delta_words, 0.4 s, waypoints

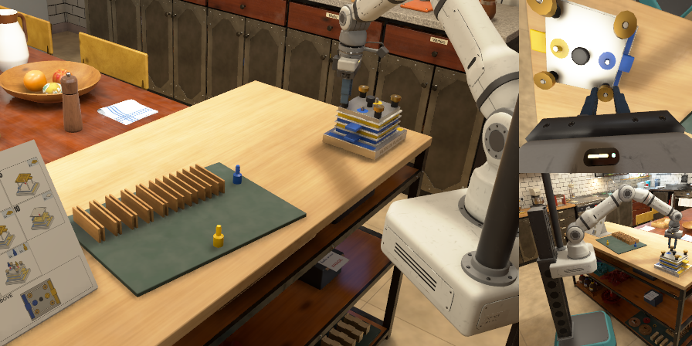R 278 637 1647, 1 100 -1, -31 -1 -95, 27. Base. Camera 775, 3 48 88, 100 -5 0

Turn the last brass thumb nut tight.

R right 0 cw 9 close 26 B500500500
